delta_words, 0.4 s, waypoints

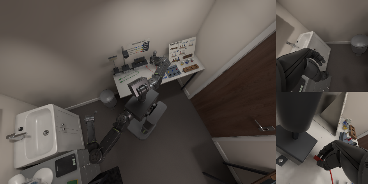R 271 1375 1011, -20 98 4, 93 18 32, 6, tips 12 30 104, 20 49 105, 4 49 104, -8 36 47, -18 35 43. L -448 1166 200, 18 98 -6, 93 -19 -31, 26, tips 13 -20 104, 20 -59 105, 5 -59 105, -9 -34 56, -18 -33 50. Base. Camera 2239, 1 92 39, 100 -1 0

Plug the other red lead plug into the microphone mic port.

R left 2 down 1 away 6 tipaway 2 close 6t502520491i498490496m500491495r500500500l500499501 L right 0 tipaway 0 open 1t500501500i500500500m500500500l500500500 B500500500
